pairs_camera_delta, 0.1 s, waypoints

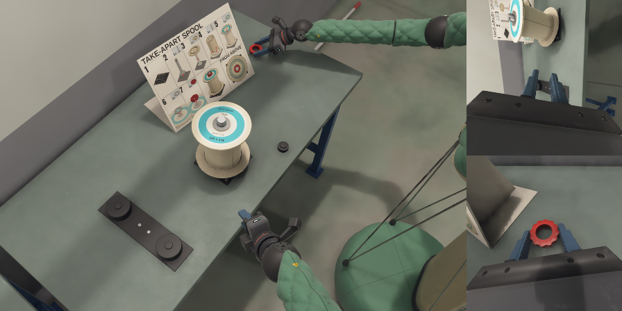R 100 -447 1752, -83 22 51, 11 -84 53, 54. L 30 166 1090, -36 -32 87, 25 87 43, 24. Camera 1258, -1 -54 -84

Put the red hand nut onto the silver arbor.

R: position x=+3 y=-11 z=-29 rotation rx=+0.0 ry=-0.3 rz=+0.3 grip=-9 | L: position x=+0 y=+0 z=+0 rotation rx=+0.5 ry=-0.7 rz=+0.0
